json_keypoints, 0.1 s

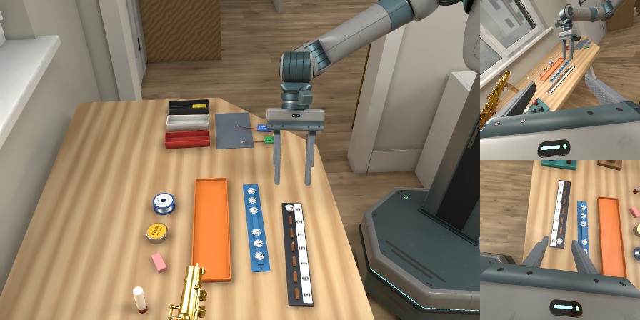R 729 -185 89, 36 37 -86, 72 -69 0, 60. L 686 216 232, 25 -91 -34, -93 -13 -35, 128. Camera 1306 274 774, -51 -57 -65, -75 67 0
{"right": {"points": [685.5, -229.5, 191.7, 699.5, -157.0, 88.9, 757.5, -212.4, 89.1]}, "left": {"points": [655.8, 325.0, 272.2, 617.2, 206.6, 206.2, 754.7, 225.6, 257.5]}}

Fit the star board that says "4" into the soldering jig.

{"right": {"points": [675.9, -241.1, 214.0, 689.3, -168.6, 111.1, 747.4, -223.9, 111.0]}, "left": {"points": [655.8, 324.7, 272.2, 617.3, 206.4, 206.0, 754.7, 225.4, 257.4]}}
